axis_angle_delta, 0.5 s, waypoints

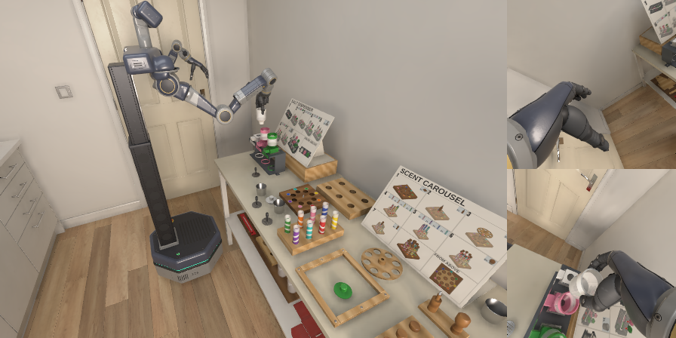R 577 -165 339, 0 -1 -100, 16 99 -1, 51, tips 15 13 124, 24 79 125, 6 79 125, -10 42 56, -22 42 51. L 352 368 465, 0 0 -100, -100 0 0, 96, tips 15 12 123, 21 -106 124, 4 -106 125, -13 -107 122, -28 -104 102. Base. Camera -32 -1483 803, 33 79 -51, 91 -40 -4

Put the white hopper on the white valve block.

right position: 0.9 5.7 -7.3; rotation: 0.01 0.01 1.00 14.8; gripper: 3.6; thumb: 0.1 2.3 -0.4; index: -0.1 -1.2 -0.2; middle: -0.1 -1.2 -0.3; ring: 0.0 0.0 0.0; little: 0.1 0.0 0.1
left position: 0.0 0.0 0.0; rotation: -0.98 0.20 -0.02 0.1
base: 0.0 0.0 0.0
